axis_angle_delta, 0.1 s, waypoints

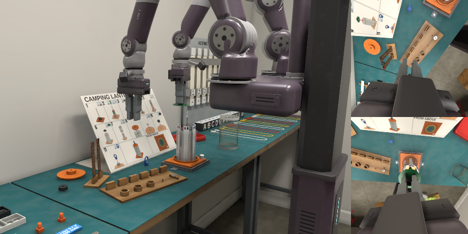R 370 -37 252, 0 0 -100, 27 -96 0, 14. L 393 203 220, 1 0 -100, -98 -21 -1, 14. Base. Camera -304 978 407, 56 -81 -18, -82 -57 2

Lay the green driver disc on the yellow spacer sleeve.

right position: -2.3 -0.7 -1.6; rotation: 0.36 0.72 -0.60 0.7; gripper: 0.0
left position: 0.1 0.0 0.0; rotation: 0.05 0.01 -1.00 0.4
base: 0.0 0.0 0.0
